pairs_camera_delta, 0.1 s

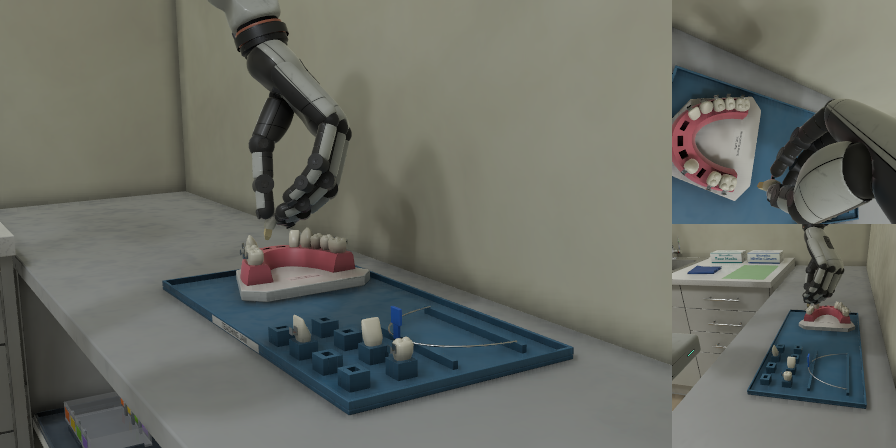R -71 -20 1058, -31 95 -5, 95 31 4, 5, tips 21 53 176, 30 84 178, 6 76 177, -17 75 173, -39 78 155. Base. Camera 1159, -2 -98 -19

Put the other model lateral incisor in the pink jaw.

position x=-10 y=-5 z=+27 rotation rx=+0.4 ry=-17.6 rz=-3.7 grip=-5 thumb thumb_x=+0 thumb_y=+3 thumb_z=-1 index index_x=+0 index_y=-3 index_z=-1 middle middle_x=+0 middle_y=+0 middle_z=+0 ring ring_x=+0 ring_y=+0 ring_z=+0 | base forward=+0 left=+0 turn_left=+0.0
